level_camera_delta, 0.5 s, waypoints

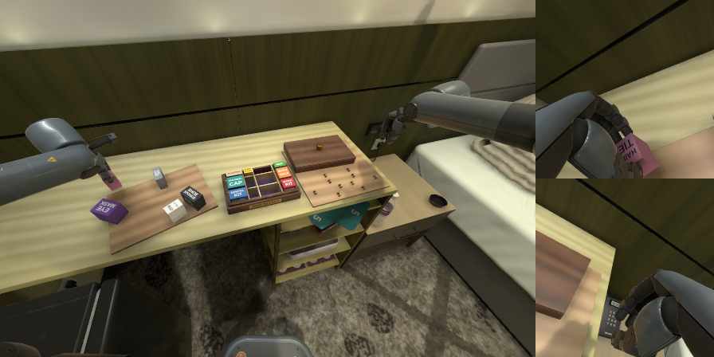R 431 418 591, -1 100 -1, 2 1 100, 13, tips 17 32 124, 25 62 125, 6 62 124, -13 40 66. L -515 447 441, 0 100 -1, 69 0 -72, 34, tips 17 -19 124, 26 -69 124, 6 -69 125, -13 -40 61. Base. Camera 559, 0 73 69, 100 0 0

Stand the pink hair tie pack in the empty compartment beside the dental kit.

R500500500500500500499t500501499i500500500m500500500r500500500 L570459498500557499485t501491499i500503499m500504499r500499497 B500500500
